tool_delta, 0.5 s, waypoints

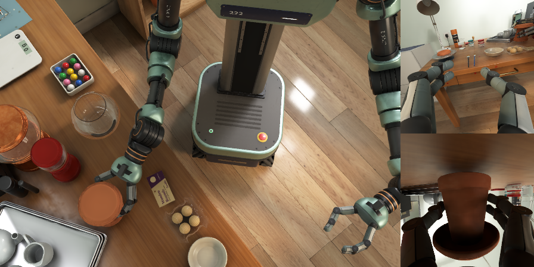R -266 1095 189, -50 37 -79, 85 0 -53, 73, tips 0 -48 146, 12 42 147, -12 41 147. L 362 1053 94, -82 7 -56, -54 23 81, 50, tips 0 34 146, 12 -33 147, -12 -33 147. Camera 1162, 0 94 35, 100 0 0

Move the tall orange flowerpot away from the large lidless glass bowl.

R494583498438500476485t500521498i500483498m500483498 L500500500500500500501t500500500i500500500m500500500
